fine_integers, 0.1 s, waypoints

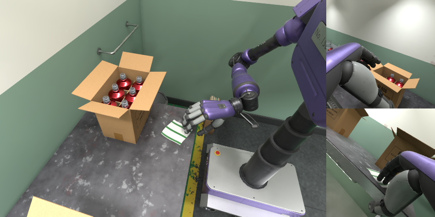R 518 100 793, 51 26 -82, 73 37 58, 79, tips 26 30 218, 37 134 219, 7 135 219, -22 135 213, -48 137 191. L 461 764 1226, 79 -26 -56, -49 -81 -32, 168, tips 26 19 216, 37 -182 218, 7 -183 219, -22 -184 213, -49 -181 180. Camera 544 717 1610, 17 -66 -73, -96 -27 2
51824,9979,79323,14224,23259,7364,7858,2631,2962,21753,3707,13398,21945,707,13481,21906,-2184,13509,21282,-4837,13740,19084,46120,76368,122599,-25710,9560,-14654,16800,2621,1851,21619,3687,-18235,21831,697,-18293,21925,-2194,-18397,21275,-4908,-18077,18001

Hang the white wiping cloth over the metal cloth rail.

51092,10344,79805,14250,23308,7353,5960,2649,3829,21756,3701,12265,21944,709,12403,21912,-2179,12363,21282,-4844,12365,19082,46047,76389,122543,-25701,9558,-14676,16800,2620,1851,21619,3688,-18234,21832,697,-18293,21925,-2195,-18397,21275,-4909,-18077,18001
